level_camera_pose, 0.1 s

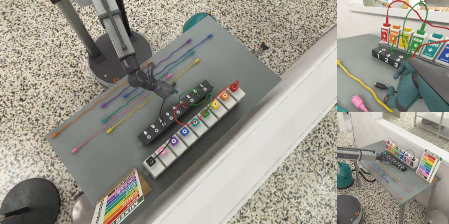R 32 910 401, 30 86 42, 82 -1 -57, 8, tips 17 29 104, 18 66 105, 7 37 87, -8 31 78, -18 32 70. Base. Camera 948, 2 96 27, 100 -2 0
R508727350530586542582499443008t500500500i500500500m500500500r500500500l500500500 B500500500

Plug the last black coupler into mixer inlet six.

R508731350529586542582500443008i501500500m500499499r500500499l501500500
